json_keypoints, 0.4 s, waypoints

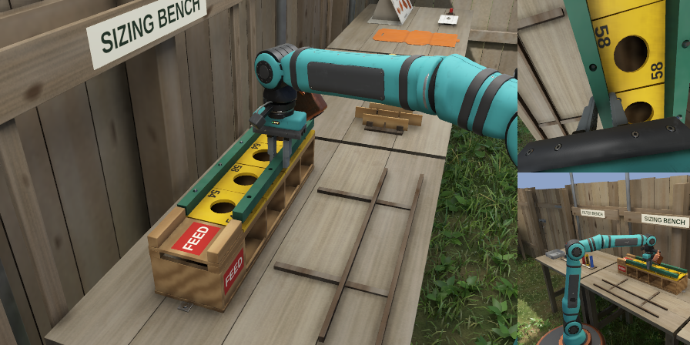R 724 -2 147, 0 0 -100, 91 41 0, 21. Camera -2 736 718, 64 -59 -50, -69 -73 -2
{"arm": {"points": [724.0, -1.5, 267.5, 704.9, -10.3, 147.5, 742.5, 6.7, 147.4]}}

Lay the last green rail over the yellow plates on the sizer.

{"arm": {"points": [724.4, -2.5, 253.8, 714.7, -6.9, 133.8, 733.1, 1.5, 133.7]}}
